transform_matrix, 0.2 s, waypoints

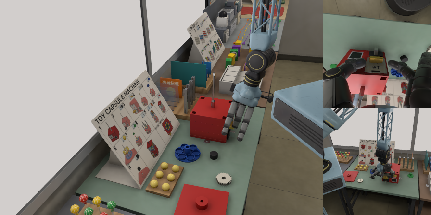R 514 108 102, 14 19 -97, -78 63 1, 58, tips 0 -42 165, 30 119 162, 0 40 168, -30 121 160. Camera -342 672 785, 82 -24 -52, -32 -94 -7
matrix: -0.615 -0.775 0.144 0.514 -0.751 0.632 0.193 0.108 -0.241 0.011 -0.971 0.102; gripper: 0.058; thumb: 0.000 -0.042 0.165; index: 0.030 0.119 0.162; middle: 0.000 0.040 0.168; ring: -0.030 0.121 0.160

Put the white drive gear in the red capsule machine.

matrix: -0.531 -0.837 0.133 0.495 -0.803 0.547 0.236 0.111 -0.270 0.018 -0.963 0.140; thumb: 0.000 -0.042 0.166; index: 0.030 0.124 0.158; ring: -0.030 0.124 0.158
